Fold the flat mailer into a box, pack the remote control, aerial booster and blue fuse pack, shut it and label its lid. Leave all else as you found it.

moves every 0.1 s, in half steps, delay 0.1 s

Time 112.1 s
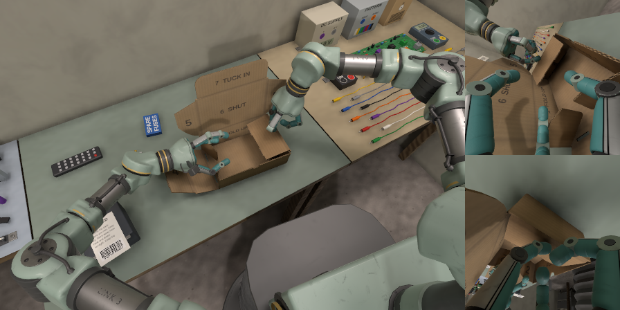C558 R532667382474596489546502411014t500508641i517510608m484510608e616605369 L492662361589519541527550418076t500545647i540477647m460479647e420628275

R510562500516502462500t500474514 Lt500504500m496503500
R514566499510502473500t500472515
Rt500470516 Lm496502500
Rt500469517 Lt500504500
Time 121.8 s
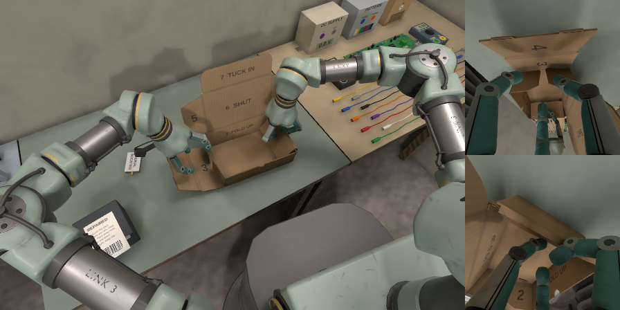C558 R534674380494600497541500409009t500500647i516510608m484510608e606600369 L473660353535593514429516569036t500507650i529480654m469482654e424593281

Li490504500
Lt500491494i497501500
Lt500501501i498502498m505503497
Lt500512508i496505487m506503487
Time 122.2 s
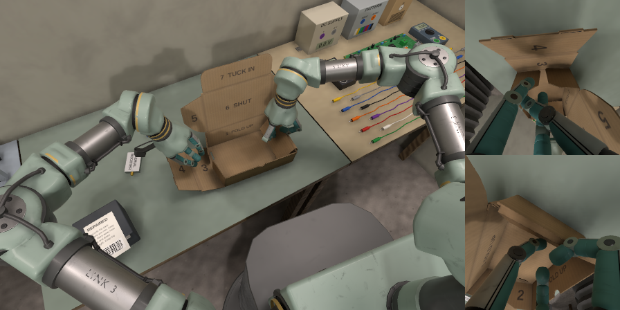C558 R534674380494600497541500409010t500499647i516509608m484510608e606600369 L473660353535593514429516569031t500470633i517485656m483491656e424593281

Lt500522512i496506468m505502469
Rt500501500 Lt500523511i503503458m497498461
Lt500518507i504500467m493496469
Lt500516507i503497482m497495481
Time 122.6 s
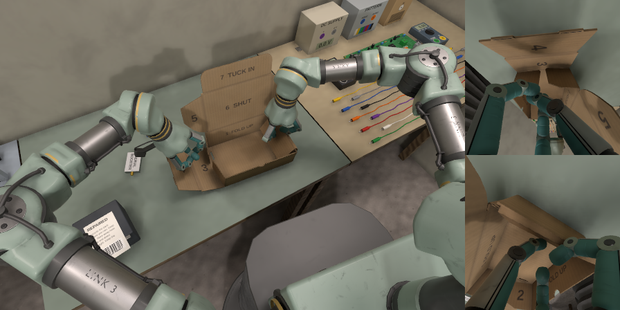C558 R534674380494600497541500409009t500499647i516510608m484510608e606600369 L473660353535593514429516569014t500485641i514494623m486495625e424593281

Lt500508503i503497492m498497490
Lt500504501i503498497m498498495
Li502499497m498499497
L504508499
